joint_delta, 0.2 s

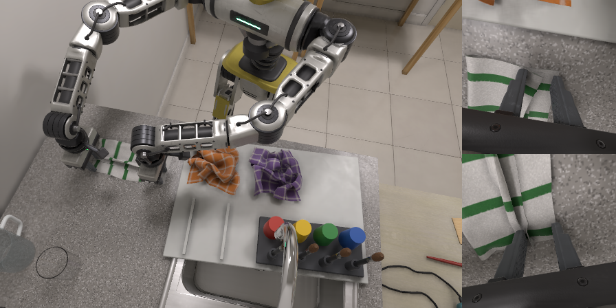R joints 93 22 -115 47 -71 76 -88, 595 -233 189, -2 -1 -100, 94 34 -2, 32. L joints 83 -4 -90 51 85 -86 -16, 523 -40 188, -1 0 -100, 94 34 -1, 30. Torso joints 446. Base. Camera 730 299 1011, -41 -22 -89, -52 85 3

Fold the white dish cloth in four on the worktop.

R489481499467502514488497 L495498502490502502491500 B500500500
